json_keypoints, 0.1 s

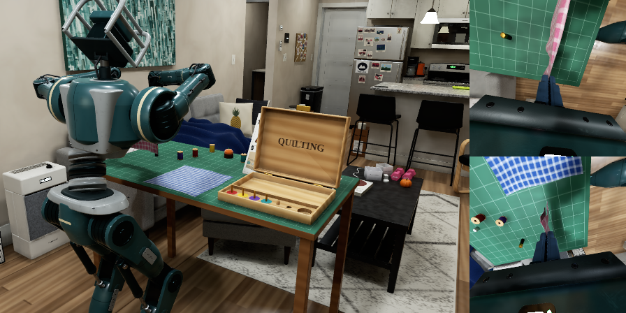R 406 143 222, 0 14 -99, -100 3 0, 2. L 411 359 223, 1 -15 -99, -100 3 -1, 2. Base. Camera -849 -1033 594, 82 49 -29, 52 -86 3
{"right": {"points": [405.7, 126.9, 341.3, 416.9, 143.2, 222.4, 395.1, 143.8, 222.4]}, "left": {"points": [410.4, 377.1, 341.2, 400.2, 359.6, 222.4, 421.9, 358.9, 222.6]}, "base": [0.0, 0.0, 0.000]}

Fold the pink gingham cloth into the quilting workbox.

{"right": {"points": [406.0, 126.2, 345.4, 416.1, 142.4, 226.5, 396.2, 143.0, 226.6]}, "left": {"points": [411.6, 377.0, 345.2, 401.8, 359.6, 226.4, 422.4, 359.0, 226.6]}, "base": [0.1, 0.1, 0.000]}
